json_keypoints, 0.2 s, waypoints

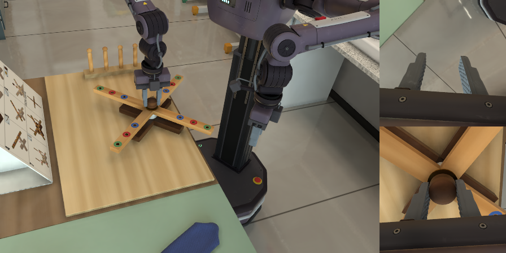R 441 -90 913, 0 0 -100, -81 58 0, 34. L 443 302 1009, 0 -1 -100, -97 -24 0, 44. Base. Camera 1167 566 1674, -62 -42 -66, -62 78 9
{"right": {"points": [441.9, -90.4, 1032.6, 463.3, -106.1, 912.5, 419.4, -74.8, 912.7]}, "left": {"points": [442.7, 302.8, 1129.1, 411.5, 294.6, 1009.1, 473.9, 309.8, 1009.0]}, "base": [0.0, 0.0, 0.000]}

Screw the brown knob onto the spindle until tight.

{"right": {"points": [441.5, -90.3, 1032.0, 441.6, -100.2, 911.9, 440.7, -80.2, 912.0]}, "left": {"points": [443.3, 301.6, 1129.0, 411.7, 294.1, 1009.2, 473.9, 309.7, 1008.9]}, "base": [0.1, 0.6, 0.000]}
